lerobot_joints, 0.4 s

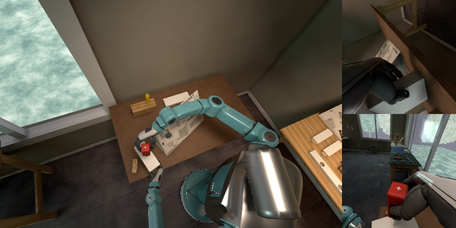R joints 96 12 -73 73 -90 56 -141, 558 102 1096, -29 49 -82, 85 52 1, 35, tips 11 23 124, 19 72 126, 4 74 126. L joints 47 49 -77 95 -3 11 -24, 528 115 817, 88 -32 -34, 34 94 0, 25, tips 16 -25 124, 24 -65 125, 4 -66 125. Torso joints 285. Base. Camera 392 238 1910, 18 -42 -89, -85 -52 7
{"right_j1.pos": 95.5, "right_j2.pos": 12.1, "right_j3.pos": -72.8, "right_j4.pos": 73.3, "right_j5.pos": -89.9, "right_j6.pos": 56.3, "right_j7.pos": -141.4, "right_grip.pos": 37, "right_thumb_x.pos": 11.3, "right_thumb_y.pos": 22.6, "right_thumb_z.pos": 123.6, "right_index_x.pos": 19.0, "right_index_y.pos": 72.0, "right_index_z.pos": 125.5, "right_middle_x.pos": 3.5, "right_middle_y.pos": 73.7, "right_middle_z.pos": 126.4, "left_j1.pos": 47.4, "left_j2.pos": 48.9, "left_j3.pos": -76.5, "left_j4.pos": 94.9, "left_j5.pos": -2.6, "left_j6.pos": 11.0, "left_j7.pos": -24.3, "left_grip.pos": 26, "left_thumb_x.pos": 16.2, "left_thumb_y.pos": -25.2, "left_thumb_z.pos": 124.3, "left_index_x.pos": 24.3, "left_index_y.pos": -65.1, "left_index_z.pos": 125.3, "left_middle_x.pos": 3.7, "left_middle_y.pos": -65.9, "left_middle_z.pos": 125.1, "t1.pos": 285.1, "forward.pos": 0.0, "left.pos": 0.0, "turn_left.pos": 0.0}

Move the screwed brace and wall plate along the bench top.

{"right_j1.pos": 94.4, "right_j2.pos": 12.1, "right_j3.pos": -73.5, "right_j4.pos": 73.3, "right_j5.pos": -90.5, "right_j6.pos": 55.7, "right_j7.pos": -141.5, "right_grip.pos": 21, "right_thumb_x.pos": 18.8, "right_thumb_y.pos": 63.9, "right_thumb_z.pos": 106.3, "right_index_x.pos": 20.0, "right_index_y.pos": 42.2, "right_index_z.pos": 115.1, "right_middle_x.pos": 5.0, "right_middle_y.pos": 55.8, "right_middle_z.pos": 120.1, "left_j1.pos": 47.7, "left_j2.pos": 48.9, "left_j3.pos": -76.9, "left_j4.pos": 94.9, "left_j5.pos": -2.7, "left_j6.pos": 11.0, "left_j7.pos": -24.2, "left_grip.pos": 11, "left_thumb_x.pos": 21.4, "left_thumb_y.pos": -68.3, "left_thumb_z.pos": 103.3, "left_index_x.pos": 19.4, "left_index_y.pos": -36.2, "left_index_z.pos": 112.3, "left_middle_x.pos": 4.1, "left_middle_y.pos": -51.2, "left_middle_z.pos": 119.1, "t1.pos": 284.4, "forward.pos": -0.1, "left.pos": 0.2, "turn_left.pos": 0.0}
